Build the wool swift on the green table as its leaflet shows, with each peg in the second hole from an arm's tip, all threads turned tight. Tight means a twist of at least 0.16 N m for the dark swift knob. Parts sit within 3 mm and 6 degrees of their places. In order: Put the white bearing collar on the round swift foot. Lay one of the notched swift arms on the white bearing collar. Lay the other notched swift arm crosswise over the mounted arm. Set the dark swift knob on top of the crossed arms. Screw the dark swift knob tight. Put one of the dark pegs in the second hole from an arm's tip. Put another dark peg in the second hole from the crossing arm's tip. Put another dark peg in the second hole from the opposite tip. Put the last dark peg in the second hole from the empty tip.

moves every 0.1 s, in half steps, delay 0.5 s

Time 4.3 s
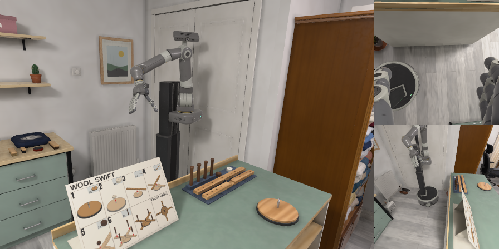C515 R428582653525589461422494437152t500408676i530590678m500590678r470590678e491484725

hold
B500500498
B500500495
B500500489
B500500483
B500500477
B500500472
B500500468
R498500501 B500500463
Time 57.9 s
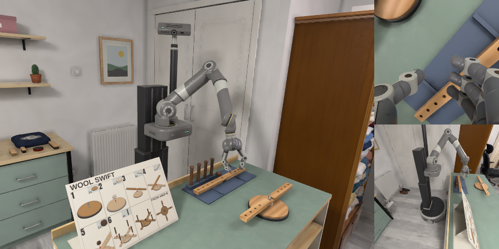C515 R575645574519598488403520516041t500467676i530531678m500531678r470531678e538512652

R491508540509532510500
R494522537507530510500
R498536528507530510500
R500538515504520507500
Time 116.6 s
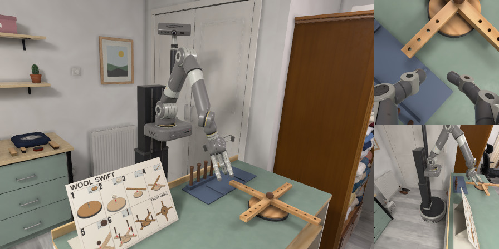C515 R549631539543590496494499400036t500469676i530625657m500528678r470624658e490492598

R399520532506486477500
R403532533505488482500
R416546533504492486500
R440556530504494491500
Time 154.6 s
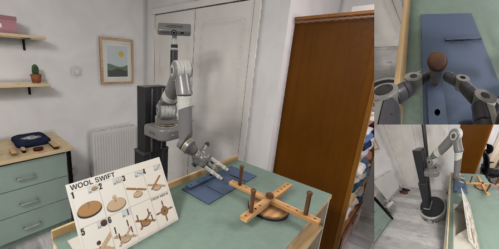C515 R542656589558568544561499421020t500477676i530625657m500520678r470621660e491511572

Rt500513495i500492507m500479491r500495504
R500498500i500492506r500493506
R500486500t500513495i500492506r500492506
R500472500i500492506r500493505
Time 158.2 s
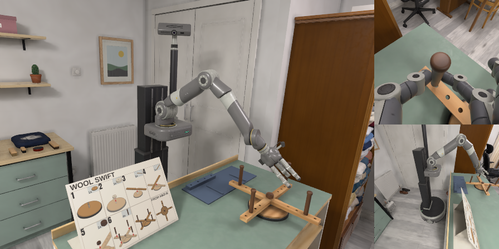C515 R639640549573569497495500400013t500480675i530595676m500517677r470604673e529522587

R499508498494500500500
R499510498
R500508500496500499500
R500508500
R500508500500500500500
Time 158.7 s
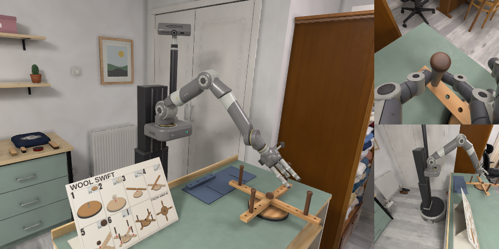C515 R639640549573568496495500400013t500480675i530595676m500517677r470604673e528523587

R500508500
R500510500
R498510501
R498510501
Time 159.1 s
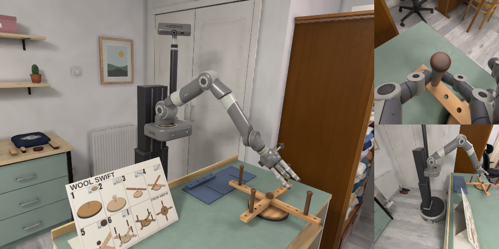C515 R639642548573568494495496400013t500480675i530595676m500517677r470604673e529524586

R500510500
R500508500
R500508500
R500508500
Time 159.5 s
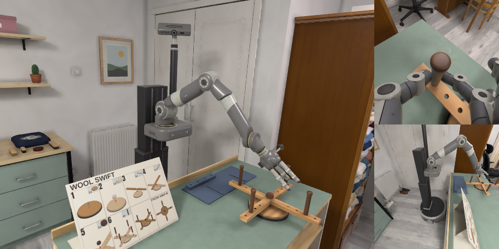C515 R639644548573568494495496400013t500480675i530595676m500517677r470604673e530525586

hold
hold
hold
Rt500506498m500490497
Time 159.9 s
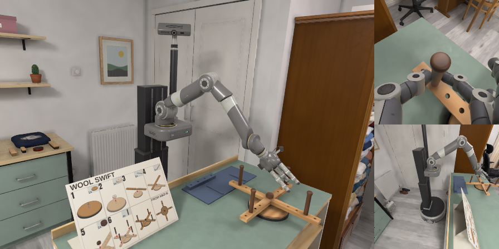C515 R639646548573568494495496400013t500480675i530595676m500517677r470604673e531526586

R498502499t500501500m500499500
Rt500498500m500501500
R500502500t500497500m500502500
Rt500496499m500503499
Rt500492500i500508496m500508500r500506496
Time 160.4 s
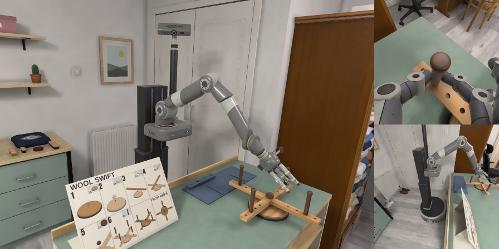C515 R639647548573568494495496400013t500480675i530595676m500517677r470604673e531527586

Ri500517491r500510493
Ri500517490r500514490
Ri500516489m500503500r500514489
Ri500514489
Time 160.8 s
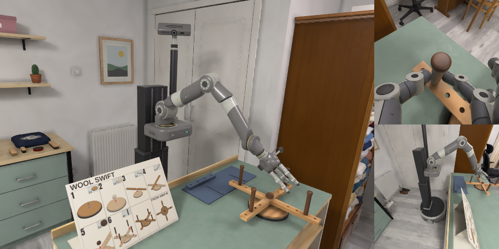C515 R639648548573568494495496400019t500477676i530595676m500519678r470604673e531527585

Ri500511491r500505495
Ri500507494r500505496
R498498501t500496500i500504497m500504500
R490492501t500487500m500513500r500503497
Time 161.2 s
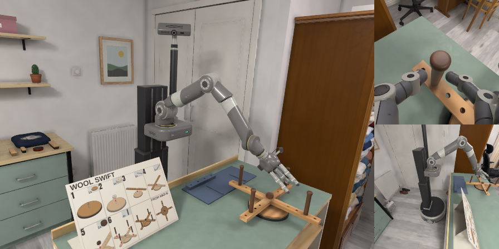C515 R639648548573568494495496400032t500471676i530612666m500527678r470618663e531527585

R482484501r500505496
R471474502t500490500
R465464502
R461452503
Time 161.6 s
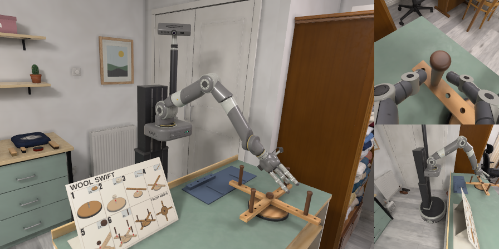C515 R639647548573568494495496400035t500470676i530624657m500528678r470621661e531527586

R459442504
R464428504
R470418503
R478422502
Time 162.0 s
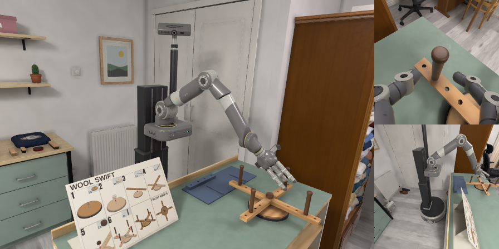C515 R633642549573568494495496400058t500458676i530625657m500540678r470623659e527520587

R486436502
R492454500
R494470502
R498484501
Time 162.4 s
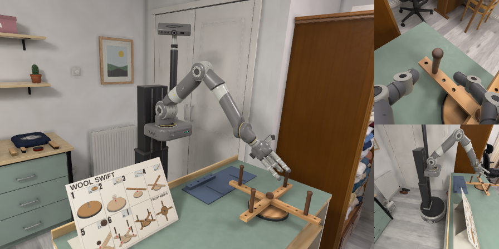C515 R625626549573568493495496400059t500458676i530625657m500540678r470624658e517508592

hold
hold
hold
hold
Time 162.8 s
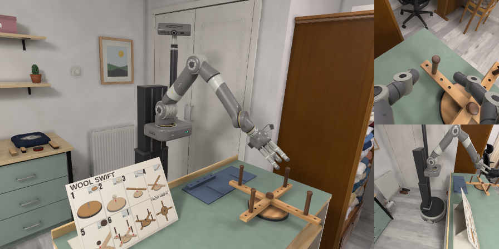C515 R622615549573568494495496400059t500458676i530625657m500540678r470624658e512502597

hold
hold
hold
hold
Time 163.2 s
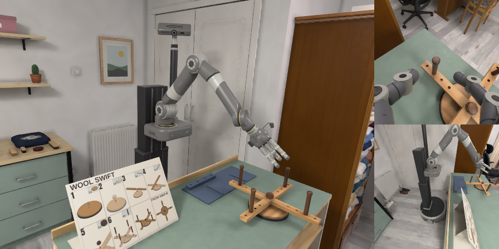C515 R622615549573568494495496400059t500458676i530625657m500540678r470624658e512502597

hold
hold
hold
hold
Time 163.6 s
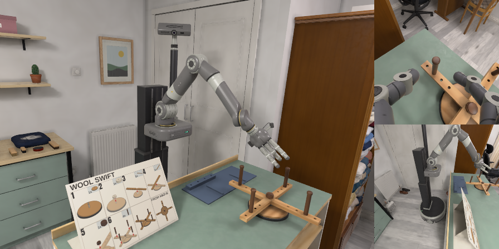C515 R622615549573568494495496400059t500458676i530625657m500540678r470624658e512502597

hold
hold
hold
hold
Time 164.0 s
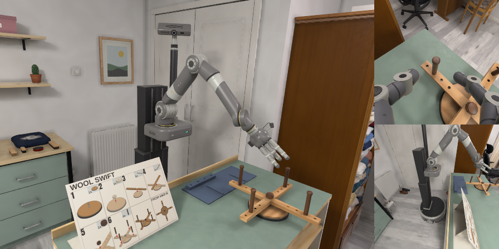C515 R622615549573568494495496400059t500458676i530625657m500540678r470624658e512502597

done
